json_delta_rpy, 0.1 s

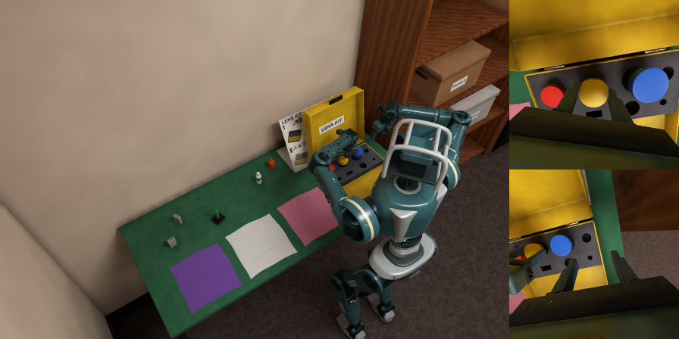R 463 -304 183, 20 -1 -98, -1 -100 0, 60. L 500 -122 84, 19 -6 -98, -38 -93 -1, 50. Base. Camera -553 930 1764, 57 -29 -77, -52 -85 -7

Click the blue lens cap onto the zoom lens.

{"left": {"position": {"x": 0.2, "y": 1.0, "z": -0.7}, "grip": 0.37}}
